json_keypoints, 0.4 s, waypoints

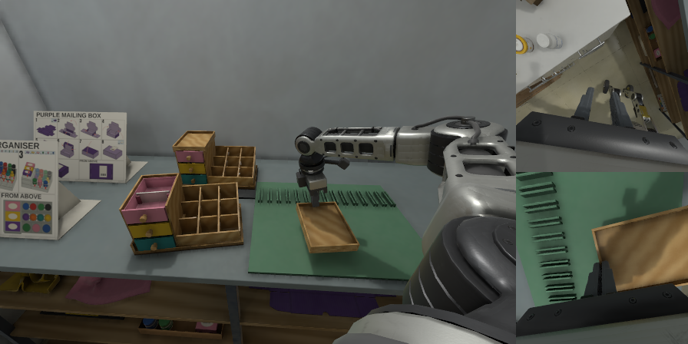R 362 -539 937, -13 -16 -98, -77 63 0, 3. L 400 341 1158, 0 0 -100, 0 -100 0, 30. Base. Head -43 31. Camera 106 -61 1359, 63 -58 -52, -68 -73 0
{"right": {"points": [377.5, -519.4, 1053.9, 371.1, -546.4, 936.6, 353.2, -531.8, 936.5]}, "left": {"points": [400.2, 341.2, 1278.2, 399.9, 316.0, 1158.3, 400.1, 366.0, 1158.2]}, "base": [0.0, 0.0, 0.000], "head": [-0.745, 0.549]}

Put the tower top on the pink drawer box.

{"right": {"points": [412.5, -452.7, 1084.7, 416.3, -478.9, 967.2, 396.8, -474.4, 967.3]}, "base": [-0.2, 0.0, 0.000], "head": [-0.744, 0.550]}
